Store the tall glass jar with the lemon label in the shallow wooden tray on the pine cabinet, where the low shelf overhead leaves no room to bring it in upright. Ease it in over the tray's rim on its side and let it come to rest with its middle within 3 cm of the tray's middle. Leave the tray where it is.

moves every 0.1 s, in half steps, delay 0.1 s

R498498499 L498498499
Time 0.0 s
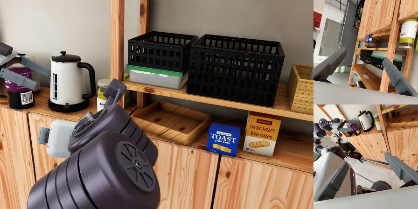C523 R466567366460543581591525532104e513579266 L421568449591542505496496600104e301562417

L501500504501500502500
L506502515503500503500e509494527
L516506537506500509500e520490559
R498500499 L527508561508500512500e536484588
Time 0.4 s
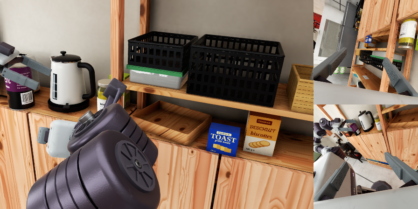C523 R466566366460543581591525532104e513579266 L422568452590544506496494600104e303561422

L533510582507502519500e554464599
L534508596506506523500
L532508603505508526500
L528510604501508529500
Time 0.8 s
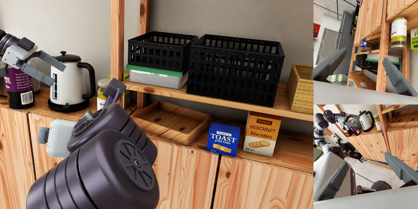C523 R466566366460543581591525532104e513579266 L428570468584555505500490600104e311555436

L526510603501510529500
L527512600500512529500
L528516598500512529500
L532522597498512532500
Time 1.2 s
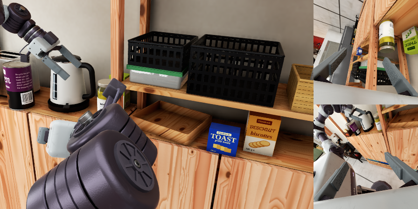C523 R466566366460543581592525531104e513579266 L434573491569572498511493599104e334534450

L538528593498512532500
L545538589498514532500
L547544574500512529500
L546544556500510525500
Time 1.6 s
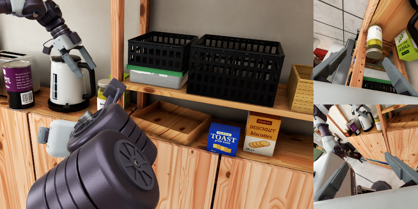C523 R466567366460543581591525531104e513578266 L442580509552585490522498598104e365523458

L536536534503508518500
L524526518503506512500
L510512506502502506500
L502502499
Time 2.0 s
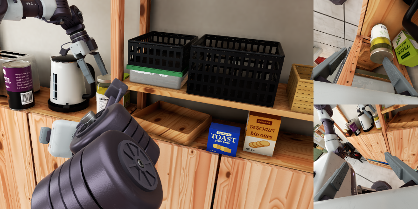C523 R467567366460543581591525532104e513578265 L448586514543590488526500597104e378523461

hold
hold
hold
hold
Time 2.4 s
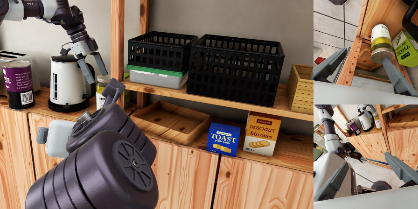C523 R466566366460543581591525532104e513578265 L448586514543590488526500597104e380523462

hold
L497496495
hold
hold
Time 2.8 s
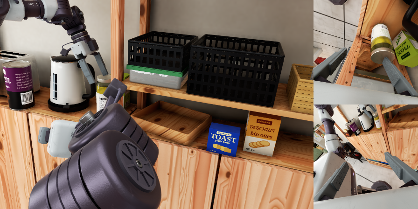C523 R466566366460543581591525532104e513578265 L448586514543590489525500597104e380523462

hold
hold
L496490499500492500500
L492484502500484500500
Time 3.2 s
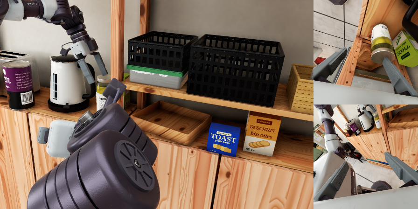C523 R466566366460543581591525532104e513578266 L448586515543590489524500597104e380523462

L488476508502472499500
L487474512502464499500
L488480516500460500500
L491490519500460500500
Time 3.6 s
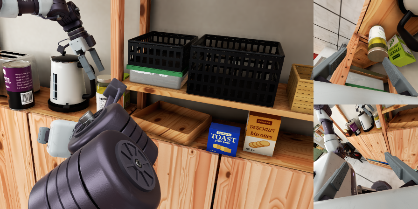C523 R466566366460543581591525532104e513578266 L446582517545590498506500600104e377521460

L495502520500460500500
L501510520500460500500
L504520515500460500500
L506526513500460500500
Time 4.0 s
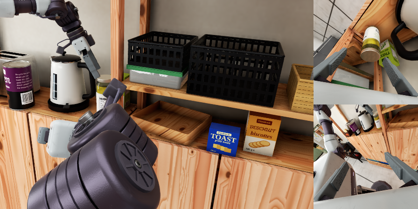C523 R466566366460543581591525532104e513578266 L446584522543590511476500597104e374522460

L506532509500458500500
L508536508502458499500
L512538507502460499500
L514542507500460500500
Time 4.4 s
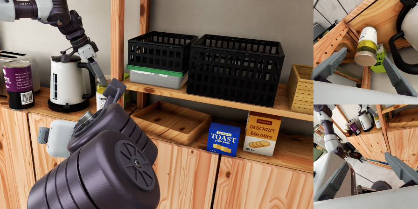C523 R466566366460543581591525532104e513578266 L448590524539589521452500588104e374523461

L517546508500460500500
L517552510500462500500
L518552512500470500500
L516550512500478500500
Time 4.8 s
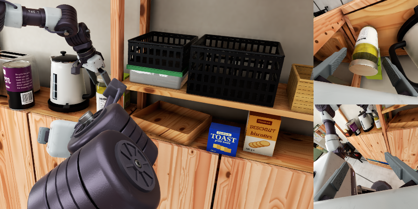C523 R466566366460543581591525532104e513578266 L451600526532590530431500573104e378526464

L511538511502488499500
L506522507502494499500
L502508501
hold
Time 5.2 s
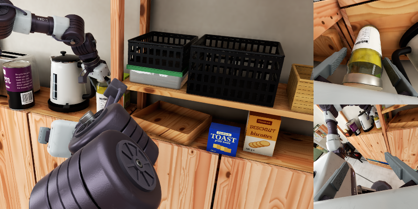C523 R466567366460543581591525532104e513578265 L454607528530590533426500567104e382529467

hold
hold
hold
L497498497500500500460
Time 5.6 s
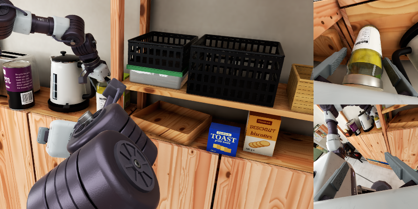C523 R466566366460543581591525532104e513578265 L454607528530590533426500567104e383529467

L497498497500500500460
L497498497500500500460
L497498497500500500460
L499498496500500500460
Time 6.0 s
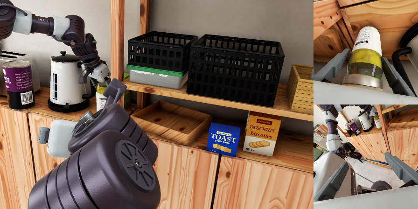C523 R466566366460543581591525532104e513578265 L454607528530590533426500567085e383529467

L499498496500500500460
L499498496500500500460
L499498496500500500490
L496492493500500500490
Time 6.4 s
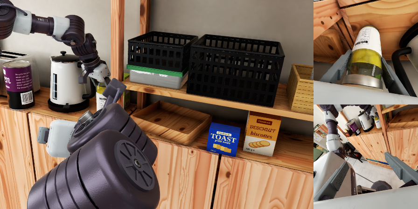C523 R466566366460543581591525532104e513578266 L454607528530590533426500567073e383529467

L492484488498498499490
L482474472490494494500
L466460449480488489500
L455456433473482484500
